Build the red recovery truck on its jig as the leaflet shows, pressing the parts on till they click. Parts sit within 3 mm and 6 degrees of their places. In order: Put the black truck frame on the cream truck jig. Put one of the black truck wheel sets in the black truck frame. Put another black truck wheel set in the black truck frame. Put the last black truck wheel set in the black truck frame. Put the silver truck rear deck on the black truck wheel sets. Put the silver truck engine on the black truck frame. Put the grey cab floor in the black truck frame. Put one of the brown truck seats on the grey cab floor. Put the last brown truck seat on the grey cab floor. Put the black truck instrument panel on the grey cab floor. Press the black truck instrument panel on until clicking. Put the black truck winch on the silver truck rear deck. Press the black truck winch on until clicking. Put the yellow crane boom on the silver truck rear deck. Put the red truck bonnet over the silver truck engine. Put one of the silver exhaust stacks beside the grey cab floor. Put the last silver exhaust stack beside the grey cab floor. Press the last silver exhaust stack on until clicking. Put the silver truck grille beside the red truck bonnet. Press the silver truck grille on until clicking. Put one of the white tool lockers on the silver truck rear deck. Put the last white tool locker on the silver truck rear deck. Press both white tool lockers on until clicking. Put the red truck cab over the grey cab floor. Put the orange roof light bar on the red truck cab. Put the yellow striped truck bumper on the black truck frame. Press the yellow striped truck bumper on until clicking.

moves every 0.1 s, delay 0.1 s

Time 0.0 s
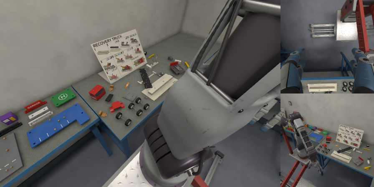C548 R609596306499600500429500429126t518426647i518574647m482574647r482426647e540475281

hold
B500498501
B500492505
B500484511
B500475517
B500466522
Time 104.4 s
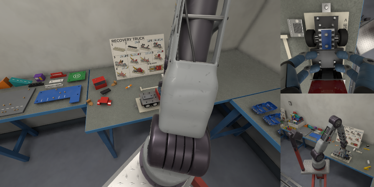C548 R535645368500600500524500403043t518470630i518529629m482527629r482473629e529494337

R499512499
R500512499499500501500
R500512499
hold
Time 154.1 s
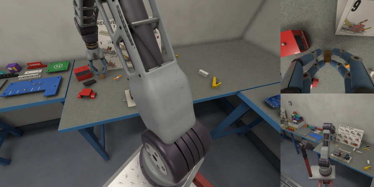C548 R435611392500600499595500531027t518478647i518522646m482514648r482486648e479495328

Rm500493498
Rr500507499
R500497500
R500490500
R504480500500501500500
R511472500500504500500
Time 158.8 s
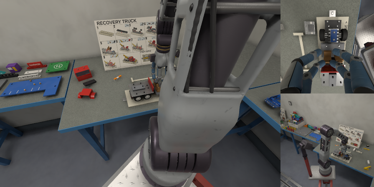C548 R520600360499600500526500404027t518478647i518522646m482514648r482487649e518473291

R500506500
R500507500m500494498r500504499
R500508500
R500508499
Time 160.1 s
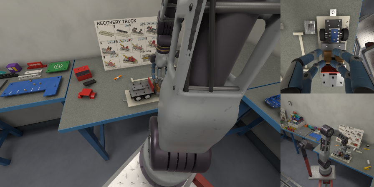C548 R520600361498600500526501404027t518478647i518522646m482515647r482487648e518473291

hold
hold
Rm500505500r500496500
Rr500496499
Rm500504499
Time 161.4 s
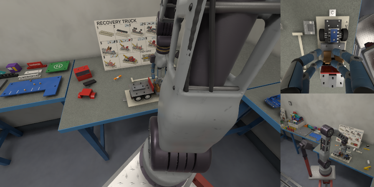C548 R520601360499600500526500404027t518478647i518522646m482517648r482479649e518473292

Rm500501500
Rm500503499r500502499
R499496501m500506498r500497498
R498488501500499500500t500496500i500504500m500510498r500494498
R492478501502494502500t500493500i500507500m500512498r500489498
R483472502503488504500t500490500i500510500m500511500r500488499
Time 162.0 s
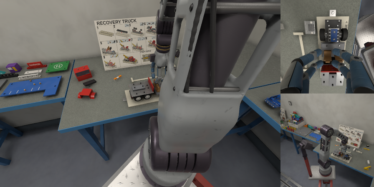C548 R519599360499600500527500404028t518478647i518522646m482521647r482480647e518473290

R468472504505481505500t500489500i500511500m500511500r500488500
R453478507507474506500t500489500i500512500m500511501r500488500
R441485507510468508500t500489500i500512500m500512500r500488500
R435491508513464508500t500488500i500512500m500512500r500488500
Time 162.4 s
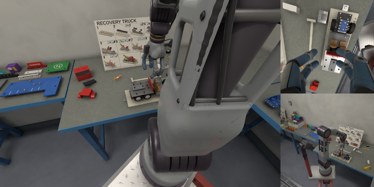C548 R507589362492600505549509413053t518465647i518534647m482534646r482466647e516472282

R432496509515462508500t500490500i500511500m500510500r500489500
R431499509517461507500m500507500
R431500509520461506500
R431501508522461505500
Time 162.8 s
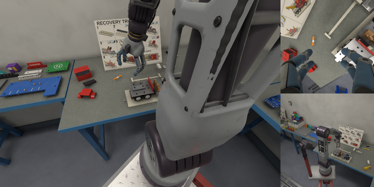C548 R481586366477596517583528452078t518453647i518547647m482547647r482453647e515472281

R433502508523462504500
R436504508523465503500
R442506507522469502500
R450508506520474501500
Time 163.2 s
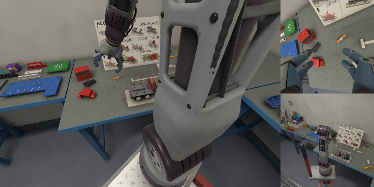C548 R453586370461587528592538510080t518452647i518548647m482548647r482452647e511473286

R459509505517479500500
R467511505514484500500
R475512504511488500500
R481513503509491500500
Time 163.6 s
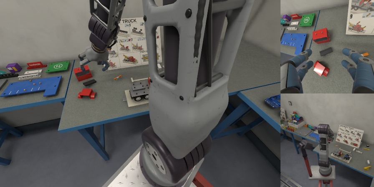C548 R436590372451580535583531546080t518452647i518548647m482548647r482452647e504475293

R485513502508492500500
R487515502508492500500
R488517502508492499500
R489521502509492499500
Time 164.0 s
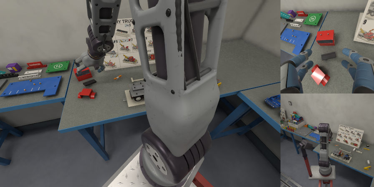C548 R429595373447576538577524559080t518452647i518548647m482548647r482452647e498477299

R490523502509492499500
R491524502509492499500
R492523502508493499500
R494521503505495500500
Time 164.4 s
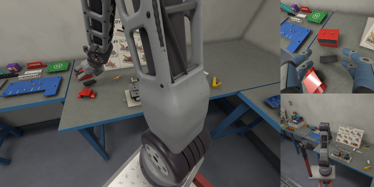C548 R424604374444573540570515569080t518452647i518548647m482548647r482452647e491481307

R495516503503498500500
R497509502
hold
hold
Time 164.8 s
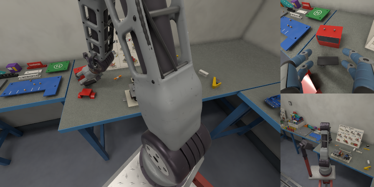C548 R422611375443571542567511573080t518452647i518548647m482548647r482452647e487484312

hold
Rt500492500i500508500m500501500r500499500
Rt500493500i500507500
Rt500494500i500507500
Rt500495500i500505500
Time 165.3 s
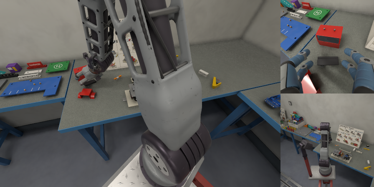C548 R422611375443571542567511573092t518446647i518554647m482549647r482451647e486484312

Ri500504500
Rt500496500i500504500
Rt500496500i500504500
Ri500504500
Rt500497500i500504500
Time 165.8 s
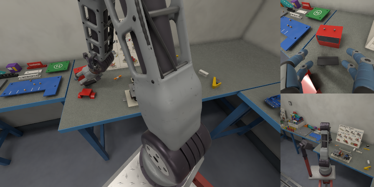C548 R422611375443571542567511573105t518439647i518561647m482549647r482451647e487484312

Rt500497500i500503500
Rt500497500i500503500
Rt500497500i500503500
Rt500497500i500503500
R500501501t500497500i500503500
R499503502t500496500
R497506502t500496500
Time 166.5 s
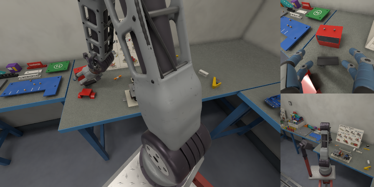C548 R422611375443571542567511573118t518433647i518567647m482549647r482451647e486484313

R496509503
R496510503
R496509503
R497506502t500501500
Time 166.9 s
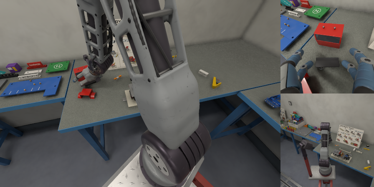C548 R421615377443571542567511573122t518429647i518568647m482549647r482451647e484486315

R498504502
R499502501
hold
hold
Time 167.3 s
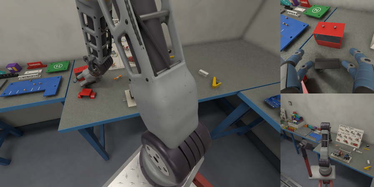C548 R420616377443571542567511573121t518431647i518568647m482549647r482451647e483488317

hold
Rr500509500
Rm500490500r500510500
Rr500510500
hold
Rr500506500
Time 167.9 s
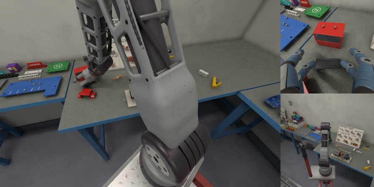C548 R420616377443571542567511573121t518431647i518568647m482544647r482459647e482488317

Rr500509500
Rr500509499
Rt500499500r500509499
Rr500509499
Rr500509499
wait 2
R500492500
R500483500
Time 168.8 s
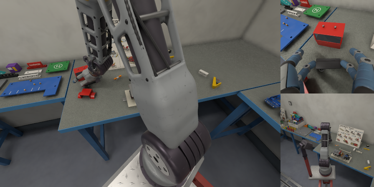C548 R420616377443571542567511573122t518429647i518568647m482545647r482461647e483488317

R501478500497501500500
R503479500493503499500
R504481499492503498500
R504482499492503498500
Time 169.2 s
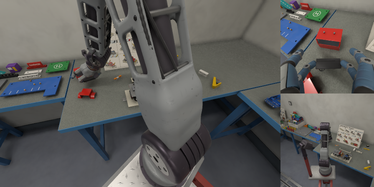C548 R421608377444573539569515570122t518429647i518568647m482545647r482461647e487484312

R504485499493503498500
R504486500493504499500
R504487500494503499500
R505488500494503498500
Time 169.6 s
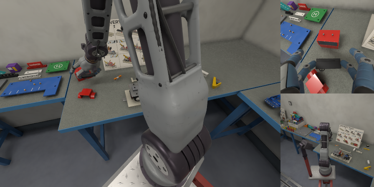C548 R422602377447578534573520566122t518429647i518568647m482545647r482461647e491481307

R506488499494504498500
R507488499493504498500
R510486499492505498500
R515484498490507497500
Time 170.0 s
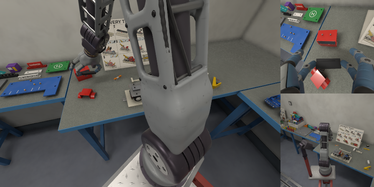C548 R425597376451582530576524560122t518429647i518568647m482545647r482461647e495479304

R524482497487510496500
R534480496484514495500
R547482495480519494500
R558485492478524493500
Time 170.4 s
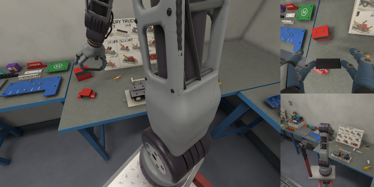C548 R436589375459589521586530542122t518429647i518568647m482545647r482461647e500476299

R565491491478528494500
R567494491480530495500
R568498491482531497500
R569499490483532499500
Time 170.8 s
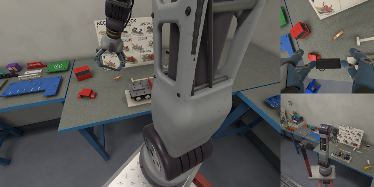C548 R462586371470595508595530498122t518429647i518568647m482545647r482461647e508474293

R569501489484532502500
R569502489484532504500
R568503490483530507500
R567504490482529509500
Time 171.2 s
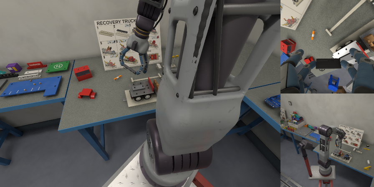C548 R489586366468595500583528451122t518429647i518568647m482545647r482461647e515473289

R566508491481527511500
R566512491479525512500
R562522492477522513500
R555532492476519514500
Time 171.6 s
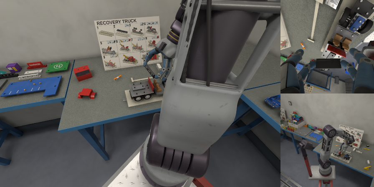C548 R515589362451587490555521419122t518429647i518568647m482545647r482461647e523474296

R540538495478515513500
R526538497481511510500
R513532499487507506500
R507526500493503503500
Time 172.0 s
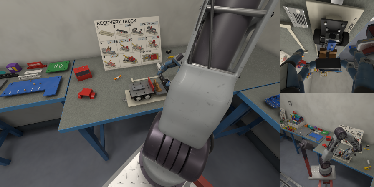C548 R529602359435572478535503406122t518429647i518568647m482545647r482461647e540484317

R502515499498501501500
hold
R500501500500500500500
hold
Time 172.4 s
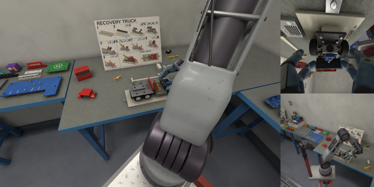C548 R530608359433570476533500406122t518429647i518568647m482545647r482461647e545489324

hold
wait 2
R500501500
R500503500500500499500
R500506500
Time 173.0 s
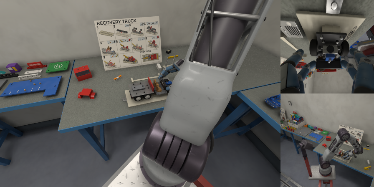C548 R530608359433570476534500406122t518429647i518568647m482545647r482461647e545489324

R500508500
R500507500
R500504500
hold
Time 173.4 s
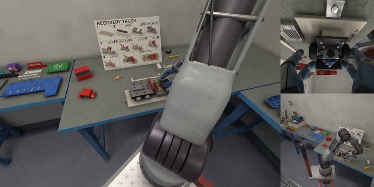C548 R530610359434571476534500406122t518429647i518568647m482545647r482461646e545490325

hold
hold
hold
hold
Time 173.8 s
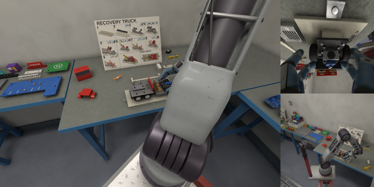C548 R530611359434571476534500406122t518429647i518568647m482545647r482461646e545490326

hold
hold
R500501500
R500502500
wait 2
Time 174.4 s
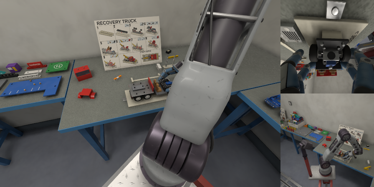C548 R530611359434571476534500406122t518429647i518568647m482545647r482461646e546490326

hold
Rm500503500r500490500
Rm500504500
Rm500505500
Rm500502500r500494500
